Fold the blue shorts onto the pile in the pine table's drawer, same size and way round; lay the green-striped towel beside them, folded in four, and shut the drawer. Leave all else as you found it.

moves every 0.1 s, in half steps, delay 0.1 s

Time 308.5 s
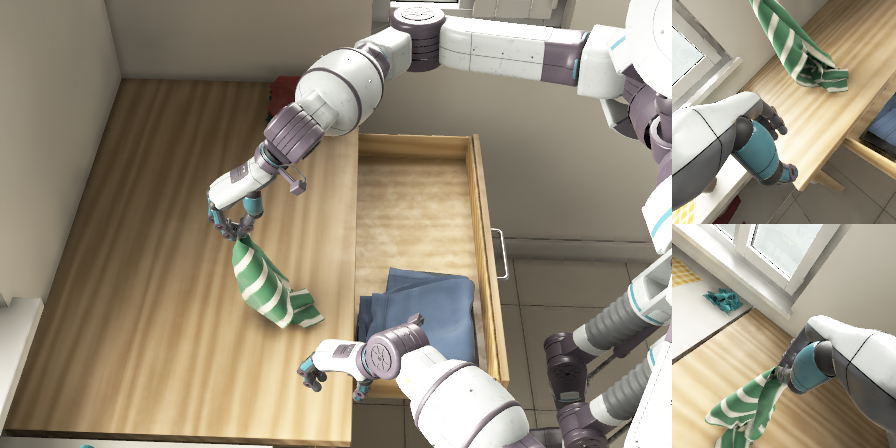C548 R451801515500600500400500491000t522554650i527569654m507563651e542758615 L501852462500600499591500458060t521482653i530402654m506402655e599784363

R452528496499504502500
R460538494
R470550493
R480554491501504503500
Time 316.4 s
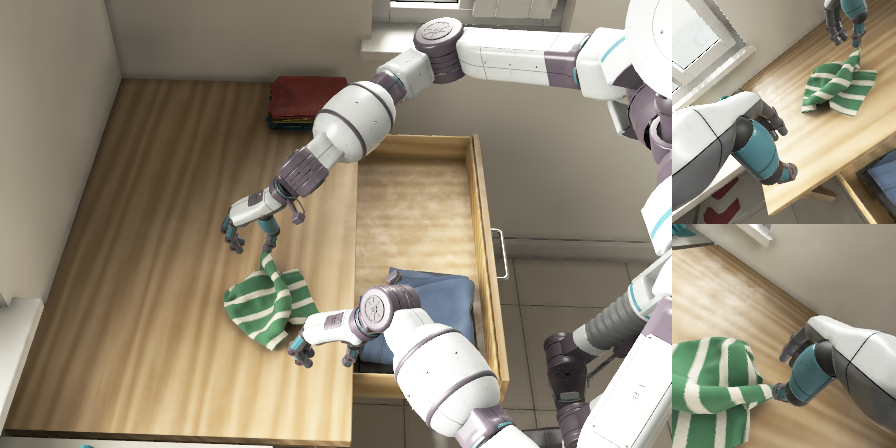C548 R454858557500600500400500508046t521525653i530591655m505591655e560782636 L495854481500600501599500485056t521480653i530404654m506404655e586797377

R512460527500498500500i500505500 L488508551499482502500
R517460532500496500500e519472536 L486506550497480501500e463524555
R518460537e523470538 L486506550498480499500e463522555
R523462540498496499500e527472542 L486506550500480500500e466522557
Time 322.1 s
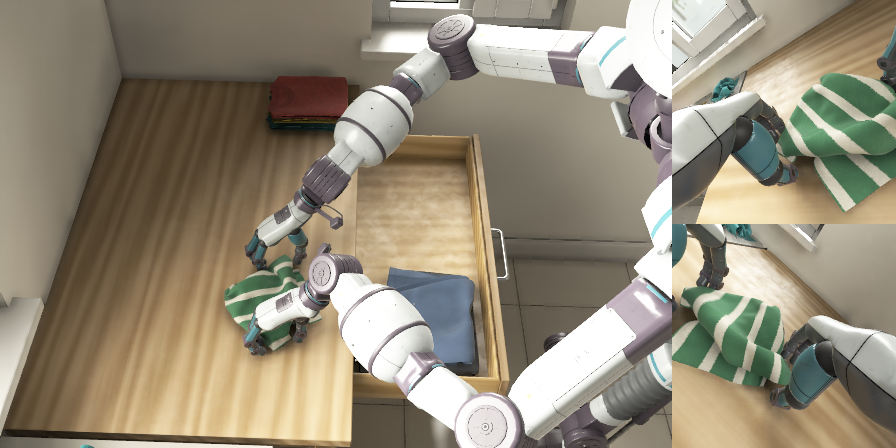C548 R468875559500600500403500476058t521518653i530597655m505597655e570786645 L469875505499600500598501521059t521482653i530403654m506402655e565813417

Rt500504500i500495500m500496500 Lt500496500i500505500m500505500
Rt500504500i500495500m500495500 Lt500496500i500505500m500505500
R498502499t500504500i500495500m500496500 Lt500496500i500504500m500505500
Rt500506500i500495500m500495500 Lt500495500i500504500m500505500
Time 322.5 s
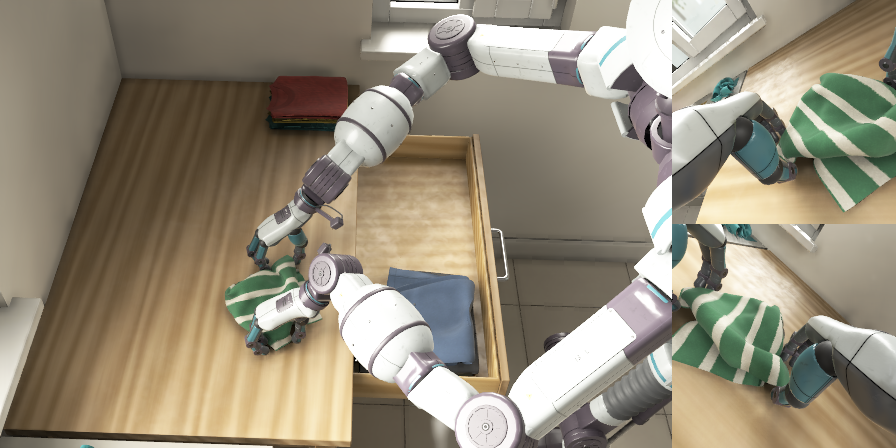C548 R468875559500600500403500476049t521521653i530591655m506590655e570786645 L470875505499600500598501521049t521479653i530409654m506409655e565813417

Rt500505500i500495500m500496500 Li500504500m500505500
R499502497t500506500i500495500m500495500 Lt500495500i500504500m500505500
Rt500505500i500496500m500496500 Lt500496500i500504500m500504500
R499502497501500503500t500507500i500495500m500495500 Lt500494500i500504500m500505500
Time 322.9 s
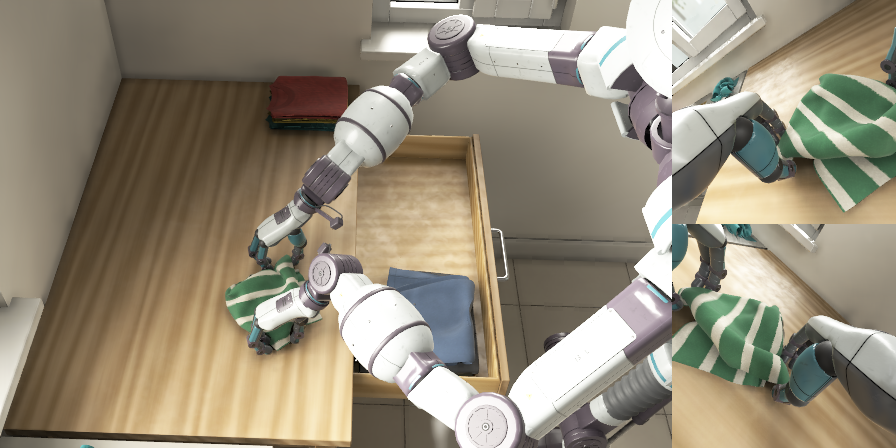C548 R468875558500600500403500476039t521525653i530585655m506585655e570786645 L470875505499600500598501521039t521474653i530414654m506415655e565813417

Ri500495500m500496500 Li500504500m500504500
Rt501507500i500495500m500495500 Lt500494500i500505500m500505500
Rt501507500i500496500m500496500 Lt500495500i500505500m500504500
Rt500508500i500495500m500495500 Lt500494500i500505500m500505500
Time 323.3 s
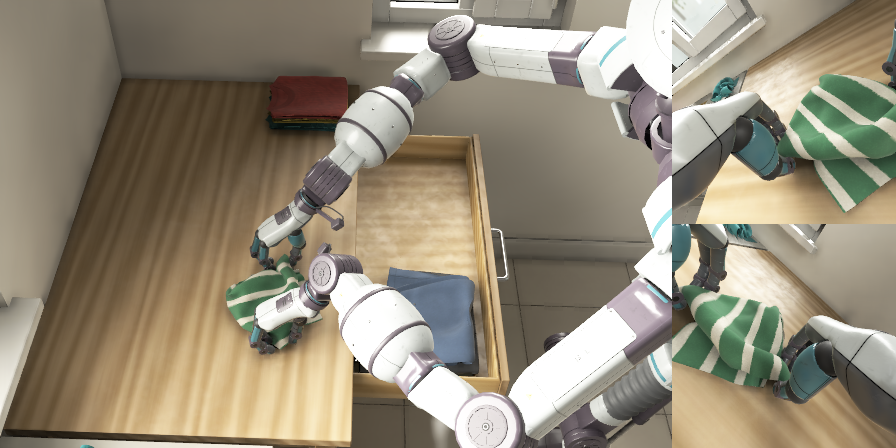C548 R468875558499600500403499476028t521531654i530579655m506579655e570786645 L470875505499600500598501521028t521469653i530420655m506421655e565813417

Rt500507500i500496500m500496500 Lt500495500i500505500m500505500
Rt500507499i500495500m500495500 L500502500t500494500i500505500m500505500
Rt500508499i500496500m500496500 Lt500494500i500505500m500504500
Ri500495500m500495500 Lt500494500i500505500m500504500
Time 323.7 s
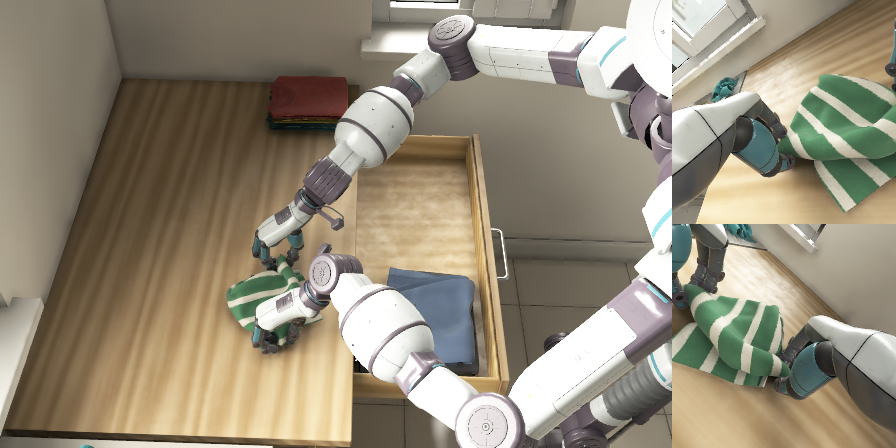C548 R468875558499600500403499476015t521538654i530574655m506573655e570786645 L470875505499600500598501521017t522463654i530426655m506427655e565813417

R500504500499500502500t500505500i500494500m500494500 Lt500494500i500505500m500506500
Rt500505500i500494500m500494500 Lt500493500i500506500m500506500
Rt500505500i500493500m500494500 Lt500493500i500506500m500506500
Rt500506500i500493499m500494500 Lt500493499i500506499m500506499
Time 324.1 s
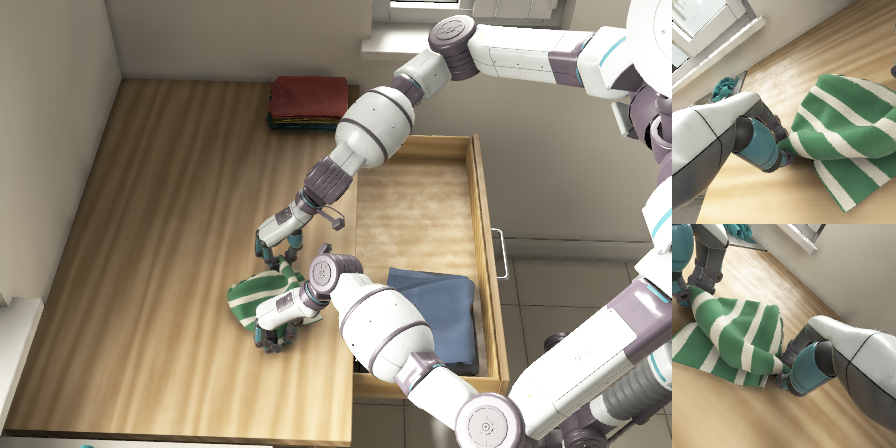C548 R468875558498600500403498476003t521544654i530567655m506566655e570786645 L470875505499600500598501521004t522457654i530432655m506433655e565813417

R497504501t500507499m500495499 Lt500492499i500507499m500505499
Rt500508499i500496499 Lt500492499
Rt501509498i500493498m501497499 Lt500496499i500502499m500499500
Rt502522492i499485494m501493496 Lt501483495i499511496m500505498
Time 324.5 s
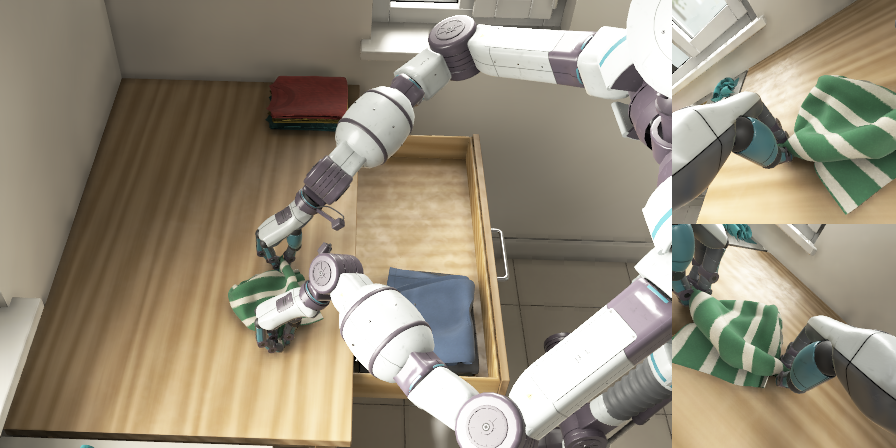C548 R468875558498600500403498476000t521545655i530565656m505563655e570786645 L470874505499600500598501521000t521454655i530435656m506438654e565813416

Rt504533486i498477490m501488494 Lt503471489i499519492m501509496
Rt505537483i498475488m501487493 Lt505461484i498524489m501512495
Rt505536484 Lt505461483m501509495
hold
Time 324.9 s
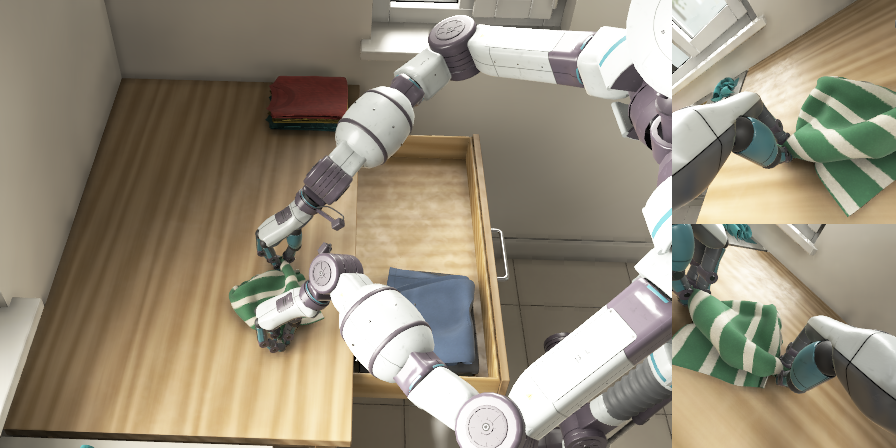C548 R468875558498600500403498476000t521546654i530563655m505561654e570786645 L470875505499600500598501521000t521454654i533438655m505442653e565813416

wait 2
Rt504532486i498479490m501492495 Lt505467486i497520491m501506497
R500502500t502515494i499493496m501503498 Lt503484493i498505496m501495499
Rt500495499i499511500m500513500 L500502500t502504498i499488500m501487500
Rt500488500i499516500m500514500 Lt502512500i500484501m501481502
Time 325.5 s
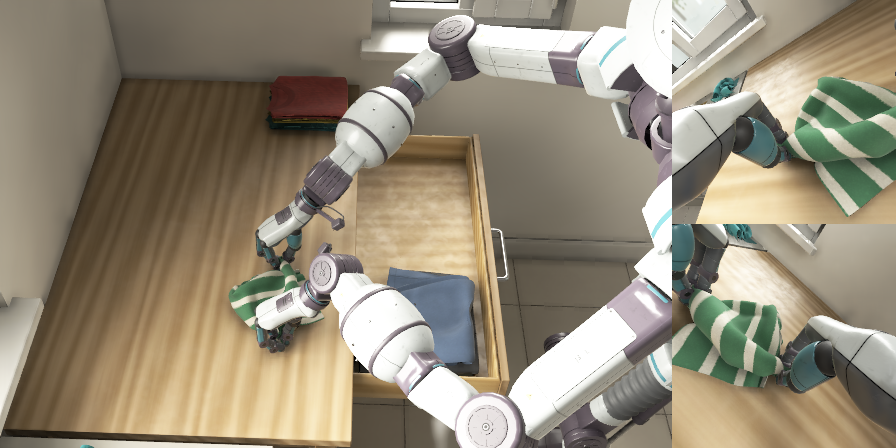C548 R468875558498600500403498476000t521547653i532564655m506562654e570786645 L470875505499600500598501521000t519452654i530436655m505440653e565813417

Rt501486501i499517500m500517501 Lt502516501i500484500m500481502
Rt501487501i499509500m500509501 Lt501510501i500489499m500490501
Rt500492500i500502500 Lt500503500m500497500
Ri500499500 Li500501500m500501500
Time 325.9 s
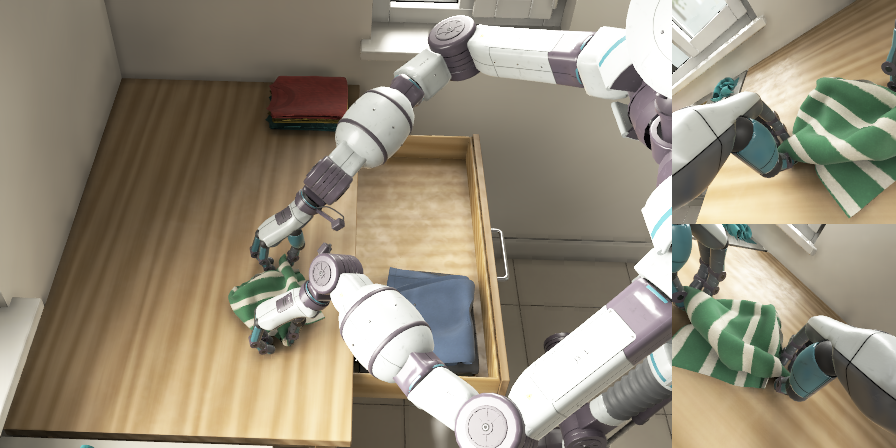C548 R468875558498600500403498476025t521535653i530581655m506581654e570787645 L470875505499600500598501521026t521464653i530419655m506419655e565813416

Rm500499500
R500500500t500499500 L500498500
R501496498t500504499i500497499m500498499 L502496501
R501494498t501510499i500494499m500497499 L502494501
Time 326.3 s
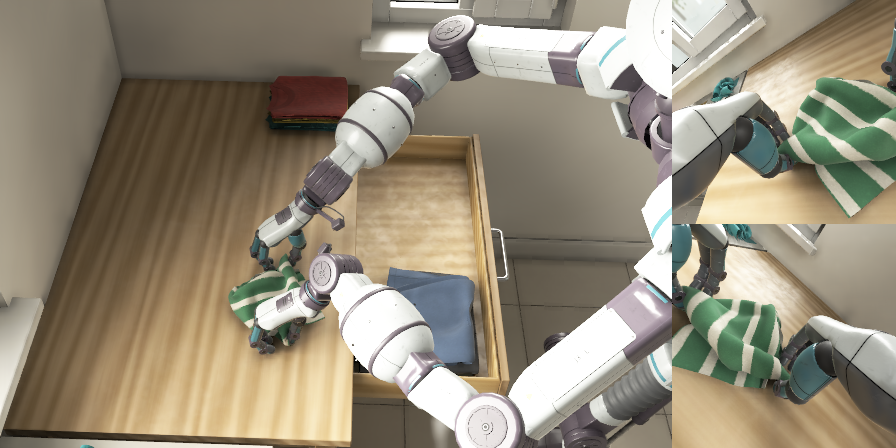C548 R468875558498600500403498476028t521532653i530581655m506580655e570787645 L470875505499600500598501521025t521465653i530419655m506420654e565813417

R501492498t501516497i500491498m500496499 L502492501
R503492499t501515496i500491497m500496498 L502492501
R504490497t500508498i500495498m500497499 L504490502
R504488497t500499501i500500501 L504490502
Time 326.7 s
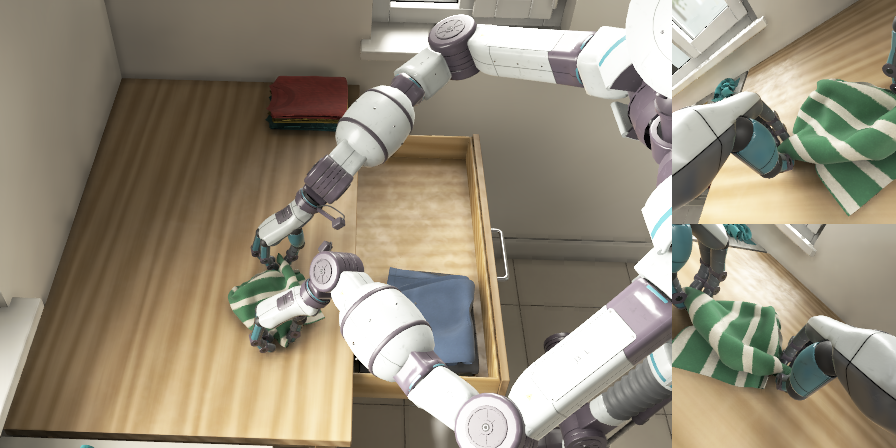C548 R468874558498600500403498476007t523546650i530571652m506576653e571786646 L470873505499600500598501521025t521465653i530420655m506420654e565813416

R504490497t499494502i500503502m500500501 L502490501
R501494498t499494502
Rm500500501
Rt500497501i500501500 Lt500499500i500502500m500502500
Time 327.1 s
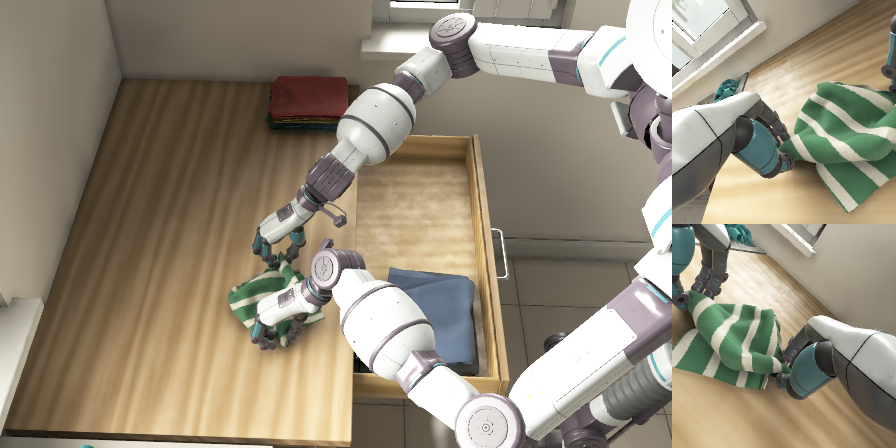C548 R469872557498600500403498476010t522544651i530572653m506575653e571785646 L471871506499600500598501521025t521465653i530420655m506420654e565813416

Ri500502501m500500501 Lt500498500m500501500
Rt500497501i500504501m500502500 Lt501490498i500506499m500503499
Rt500496501i500505501m500503500 Lt500499500i500501500m500501500
Rt500499501i500501500m500501500 Lt500495499i500504499m500503499
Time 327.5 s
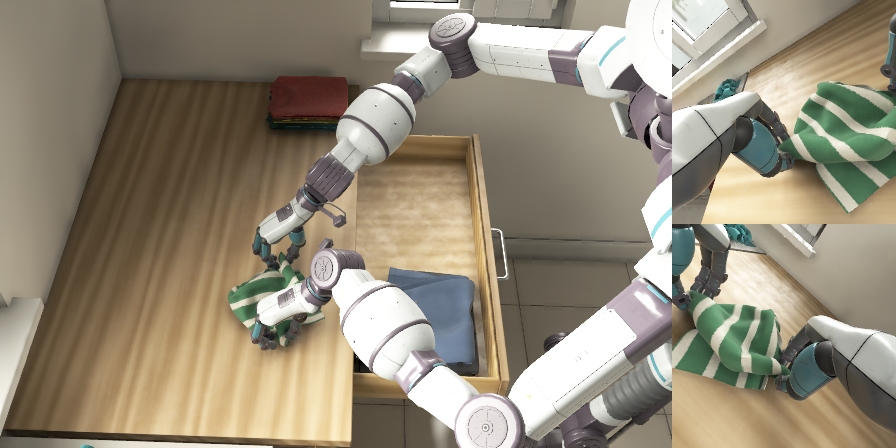C548 R469872557498600500403498476014t522541652i530575654m506576654e571785646 L470871506499600500598501521019t522461653i530422654m506421654e565813416

Lt500503501i500500501m500500501
Rt500503499i500498499 Lt500499500i500501500m500501500
Rt501507498i500495499m500498499 Lt501491498i500506498m500503499
Rt501511497i500493498m500496499 Lt500499501i500501500m500503500
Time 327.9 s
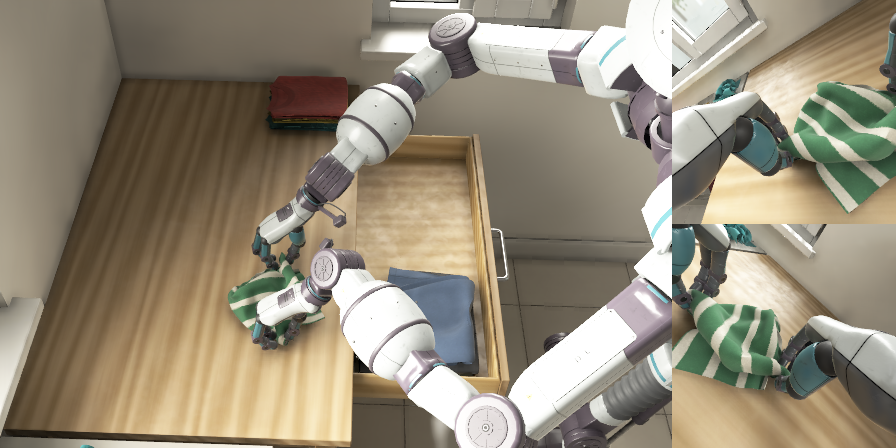C548 R469872557498600500403498476015t522541653i530575654m506577654e571785646 L470871506499600500598501521015t522459653i530425654m506423654e565813416

Rt501517495i500489497m500494498 Lt500498500i500502500m500501500
Rt499495502i500503502m500501501 Lt501490497i500507498m500504499
Rt499495502i500503501m500501501 Lt502481494i499513496m500507498
Rt501505499i500496499m500498500 Lt501484494m500506498
